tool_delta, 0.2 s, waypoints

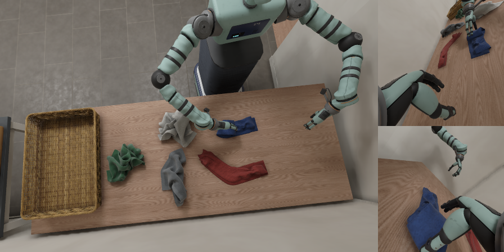R 201 1147 218, 31 95 -4, 94 -31 -13, 81, tips 13 -10 103, 18 89 104, 3 89 105. L 604 1035 230, -1 100 0, 61 0 79, 46, tips 13 -10 105, 18 -69 106, 3 -69 106. Base. Camera 1186, -1 98 20, 100 1 0

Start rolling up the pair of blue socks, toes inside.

R500499507500500500500t500499500i500500500m500501500 L500500500500500500501t500500500i500500500m500500500 B500500500
